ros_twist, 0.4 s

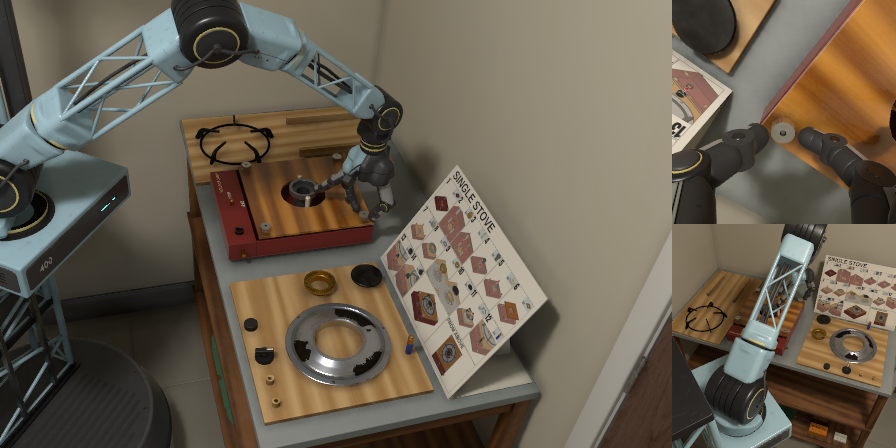R 641 491 105, 0 0 -100, -95 30 0, 27, tips 0 -27 176, 30 122 159, 0 24 178, -30 122 160. Base. Camera 999 -851 1247, -23 72 -65, 93 37 8

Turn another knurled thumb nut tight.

twist: {linear: {x: -0.001, y: -0.001, z: -0.001}, angular: {x: -0.02, y: 0.01, z: 1.12}}
gripper: {position: 0.018}
thumb: {thumb_x: 0.000, thumb_y: 0.010, thumb_z: 0.002}
index: {index_x: 0.000, index_y: 0.000, index_z: 0.000}
middle: {middle_x: 0.000, middle_y: -0.013, middle_z: 0.000}
ring: {ring_x: 0.000, ring_y: 0.000, ring_z: 0.000}
cmd_vel: {linear: {x: 0.000, y: 0.000}, angular: {z: 0.000}}
